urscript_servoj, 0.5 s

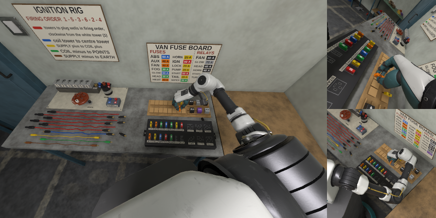R joints 8 42 81 -104 78 108, 414 -307 101, 0 0 -100, 46 89 0, 4, tips 15 37 124, 25 55 126, 6 56 125, -10 41 57, -21 40 52. Torso joints 448. Base. Head -25 55. Camera 56 -36 720, 52 -24 -82, -42 -91 0
servoj([0.1398, 0.7262, 1.4096, -1.8160, 1.3608, 1.8851])
rq_move(245)
set_thumb([0.015, 0.037, 0.124])
set_index([0.025, 0.055, 0.126])
set_middle([0.006, 0.056, 0.125])
set_ring([-0.010, 0.041, 0.057])
set_little([-0.021, 0.040, 0.052])
set_torso([0.448])
set_base([0.000, 0.000, 0.0000])
set_head([-0.4371, 0.9611])

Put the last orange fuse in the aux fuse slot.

servoj([-0.3364, 0.9672, 1.8425, -1.6486, 1.0170, 2.0670])
rq_move(255)
set_thumb([0.017, 0.057, 0.116])
set_index([0.022, 0.045, 0.122])
set_middle([0.006, 0.047, 0.121])
set_ring([-0.011, 0.043, 0.055])
set_little([-0.021, 0.041, 0.051])
